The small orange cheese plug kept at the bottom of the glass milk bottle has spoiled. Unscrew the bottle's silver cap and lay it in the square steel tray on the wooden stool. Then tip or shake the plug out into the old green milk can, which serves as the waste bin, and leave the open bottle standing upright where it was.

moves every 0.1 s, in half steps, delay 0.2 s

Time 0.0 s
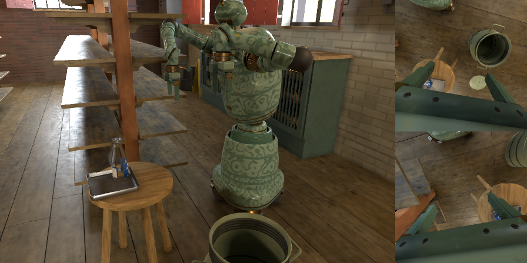C521 R465589616500600500536500407110e459503681 L520564526500600500536500407110e589529510

hold
R501502492498502500500 L496500502500506500500
R500506480494508497500 L486500503498514502462
R498514460487516493500 L467500505498528502500
R497524435479526490500 L449502507496546504500
R493532409473536485500 L433502509495562506500
R491534391468544483500 L421504510493572505500
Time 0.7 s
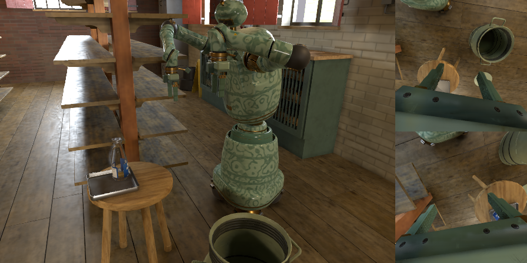C521 R465591610503600493528493404110e458506680 L515565527499600499522499402072e586527509

R488532382462548480500 L414504511493578507500
R482530380458552479500 L412504513493580507500
R480524383458552479500 L414502513493580507500
R477518389458552478500 L414502513491580507500
R475514397458552476500 L412504513489580507500
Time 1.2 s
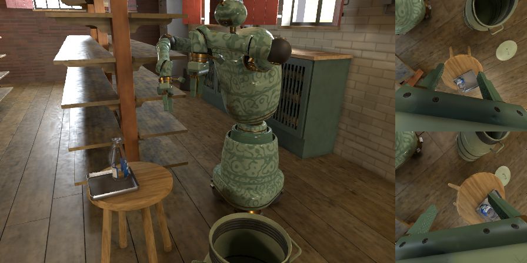C521 R462600581510591461484462409110e455524671 L494566529492600496456493410072e569521509

R470510404456552475500 L412504511487578505500
R469506414456550475500e510554477 L414502511485580505500
R466502424457550473500e512550479 L414502513485580506500
R466500436457550471500e514558485 L412502513483580506500
R465498446455548469500 L412504511483578504500
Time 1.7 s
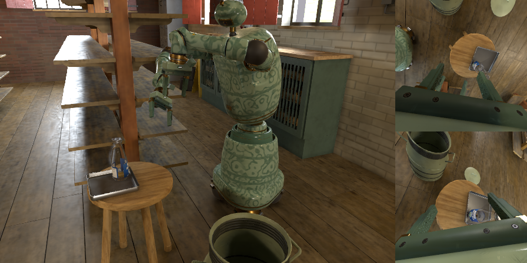C521 R454604556502569427438444445110e457541664 L471567533485599494408484463072e549523512

R464498456453546469500 L412504513481578504500
R457500471453546469500 L414504513481578504500
R453502487455546471500 L418502512479574504500
R456502501457542473500e594646506 L427500508480568502500
R459504512458540476500e622636491 L429500509480564502500
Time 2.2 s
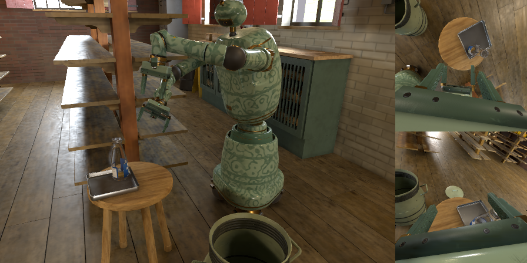C521 R445604544482538409411454498110e463567664 L448568536478597493408481535072e531528520

R455514527457542473500e641614477 L423502510479568504500
R452522539455544473500e634580472 L418504512477572504500
R459524546458542478500 L425502510478568502500
R467520545464536482500 L435502509480558502500
R478512534475524489500 L453500505486542503500
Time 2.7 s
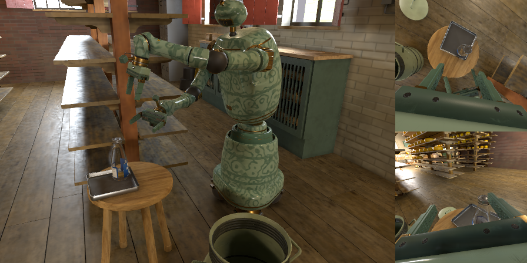C521 R434607549455510411411485543110e492597661 L427569539471595491447492584072e515533532

R488508523485516494500 L471498505492526503500
R497502512492508497500 L488498501496512502500
L496498500498504502500
hold
hold
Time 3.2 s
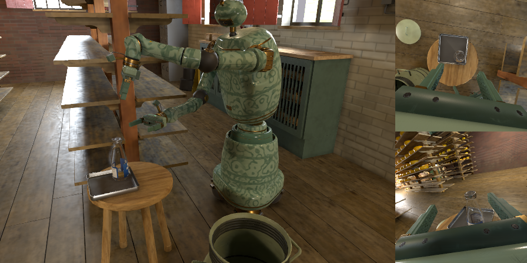C521 R430610556442500418418500558110e503601659 L418570540468594491472500596072e507534542

R500498500 L502498500
hold
R500504500 L500506500e498512500
R500520500e498520500 L500522500e492536495
R500538500e500542500 L498540500500500498500e489562489
R500552500500500498500e500556500 L498552500e488576485
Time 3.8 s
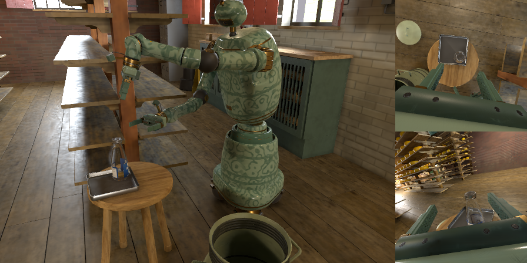C521 R430610555442500418418500558110e503601659 L418570540467594490472500596072e507534542

R500556500e498556502 L498556500e490578481
R500554500e496552502 L500548500500500500500e492570481
R500558500502500498500e498552500 L502540500e492562481
R500566500503500494500e498552498 L502538500e492558481
R502570500503500492500e498552500 L502538502e492556481
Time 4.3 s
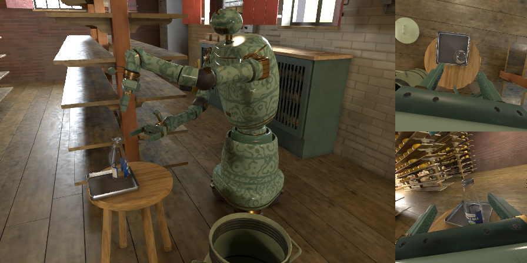C521 R430624555442501418418501558110e502614659 L418583540468594491472500596072e505553538

R502572500503500494500e496550500 L502536502e492554481
R502570500503500494500e496550500 L502530500e492552481
R502558500e507550495 L502522500500500502500e492546481
R500532502500500496500e513536493 L502506502e494528485
L504496502
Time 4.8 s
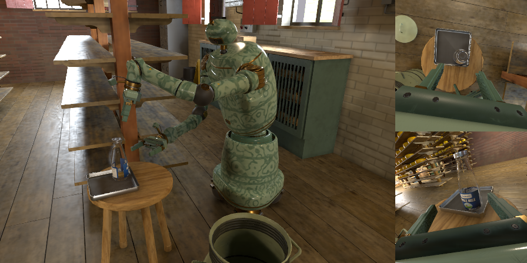C521 R430643555443506418418504558110e502627659 L418594540468594491472500596072e503568533

R502494500
hold
hold
R500500500500500502500 L498508500
R502496500 L494514499500500498494
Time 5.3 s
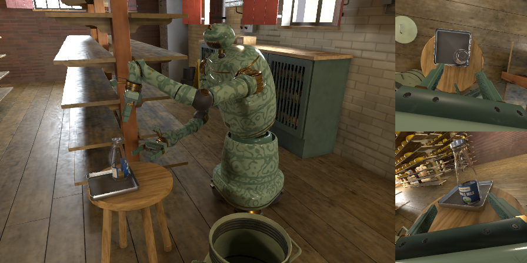C521 R430647555443507418418505558110e503632658 L418594540467594491472500596072e502571531

R504494500500498504500 L488528499500500496500
R504490498497498506500 L484538500501500494500
R504488498497496506500 L480548500503500492500
R504488496497496506500 L478554500503500492500
R504488496497496508500 L480554498501500494500
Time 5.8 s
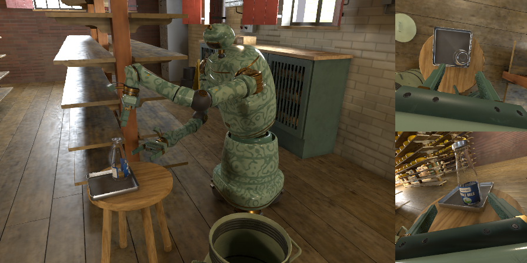C521 R430646555443505418418503557110e501632660 L415601540471595491472500596066e499573535

R504490498497496508500 L482548498500502496500
R504492500 L486540499
R502494500498498502500 L490534499500500500500
L492530499
L494524499
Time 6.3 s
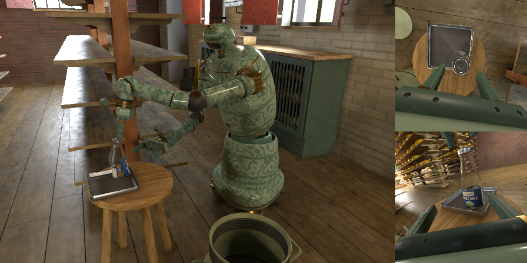C521 R431644554446501416416500554110e497632662 L410613539475597493473500596066e495575540

L496518498
L498512500
L500506500
hold
R502498500
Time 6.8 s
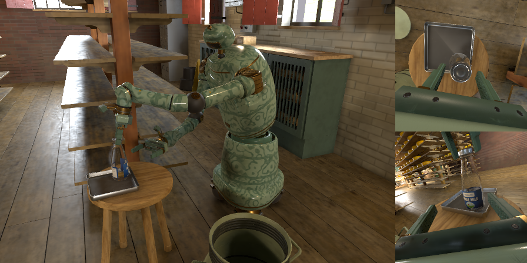C521 R431643554446500416416500554110e496632663 L409619538475597493473500596066e494577543

L500498502500500500460
L500498500500500500460
L500498500500500500460
L502498500500500500490
L502498502500500500490
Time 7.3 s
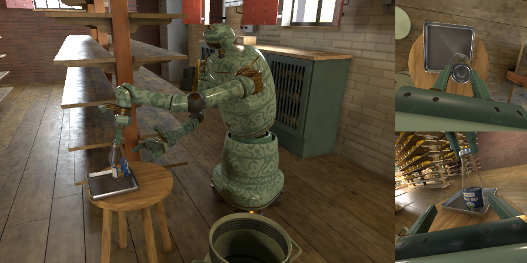C521 R431643554446500416416500554110e496632663 L409620538475597493473500596042e494577543

L502498502500500500490
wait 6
R502498502
L502496502
hold
R500496500
